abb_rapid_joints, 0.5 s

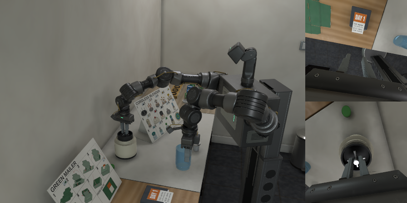R joints 101 5 -129 43 -70 35 -103, 687 -217 165, 0 0 -100, 80 -60 0, 17. L joints 139 41 -125 121 -72 30 -43, 441 311 321, 0 0 -100, -44 -90 0, 34. Torso joints 743. Base. Camera 763 1376 1092, -14 -90 -42, -99 15 0
T_ROB_R: MoveAbsJ [101.3,5.4,-129.0,43.4,-70.4,34.9,-103.0], vmax, fine, tool0;
T_ROB_R: g_MoveTo 16.9;
T_ROB_L: MoveAbsJ [139.1,41.5,-125.3,121.3,-72.3,29.9,-43.0], vmax, fine, tool0;
T_ROB_L: g_MoveTo 34.5;
Set_torso [743.1];
Set_base [0.0,0.0,0.0];

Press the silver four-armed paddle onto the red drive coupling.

T_ROB_R: MoveAbsJ [99.8,5.3,-129.1,42.9,-69.2,34.2,-102.7], vmax, fine, tool0;
T_ROB_R: g_MoveTo 0.1;
Set_base [-0.1,0.0,0.0];
